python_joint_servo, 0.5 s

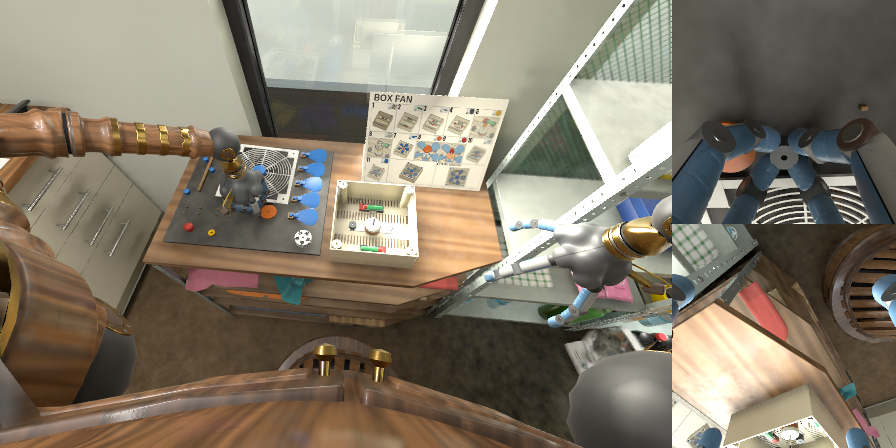R joints -70 -55 91 144 74 -109 -74, 366 -419 213, 9 15 -99, -25 96 12, 195, tips 0 -110 179, 109 0 179, 0 109 179, -109 0 179. L joints 58 88 -123 109 76 -59 5, 585 333 31, 0 0 -100, -64 77 0, 17, tips 0 19 177, 19 1 178, 1 -18 177, -18 0 178. Torso joints 410. Base. Head 6 60. Camera 101 6 818, 49 5 -87, 10 -100 0
right.servo_j([-1.215, -0.968, 1.581, 2.512, 1.285, -1.903, -1.298])
right.gripper.move(0.195)
right.move_thumb(0.000, -0.110, 0.179)
right.move_index(0.109, 0.000, 0.179)
right.move_middle(0.000, 0.109, 0.179)
right.move_ring(-0.109, 0.000, 0.179)
left.servo_j([1.008, 1.539, -2.144, 1.898, 1.326, -1.038, 0.087])
left.gripper.move(0.017)
left.move_thumb(0.000, 0.019, 0.177)
left.move_index(0.019, 0.001, 0.178)
left.move_middle(0.001, -0.018, 0.177)
left.move_ring(-0.018, 0.000, 0.178)
torso.move(0.410)
base.move(0.000, 0.000, 0.000)
head.move(0.098, 1.050)

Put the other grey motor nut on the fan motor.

right.servo_j([-1.213, -0.966, 1.575, 2.509, 1.279, -1.900, -1.302])
left.servo_j([0.979, 1.616, -2.059, 1.996, 1.395, -1.105, 0.167])
left.gripper.move(0.003)
left.move_thumb(0.000, 0.004, 0.169)
left.move_index(-0.005, -0.001, 0.163)
left.move_middle(0.000, 0.004, 0.164)
left.move_ring(0.005, 0.001, 0.164)
torso.move(0.412)
head.move(0.096, 1.050)
